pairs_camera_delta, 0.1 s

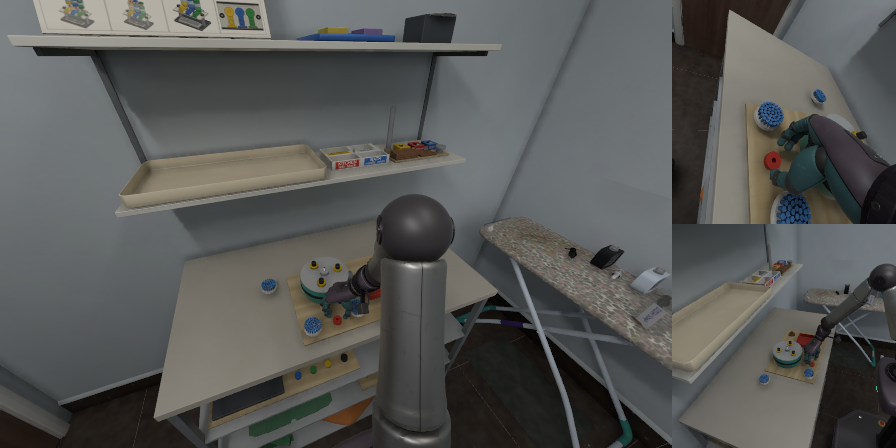R 5 294 792, 0 82 57, -97 -13 20, 36, tips 15 21 124, 23 73 126, 7 73 125, -10 40 66, -21 39 59. Base. Camera 741, 0 -82 -57

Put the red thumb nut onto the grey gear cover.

position x=+1 y=+16 z=+11 grip=+1 thumb thumb_x=+0 thumb_y=+0 thumb_z=+0 index index_x=+0 index_y=+0 index_z=+0 middle middle_x=+0 middle_y=+0 middle_z=+0 ring ring_x=+0 ring_y=+0 ring_z=+0 little little_x=+1 little_y=+0 little_z=+0
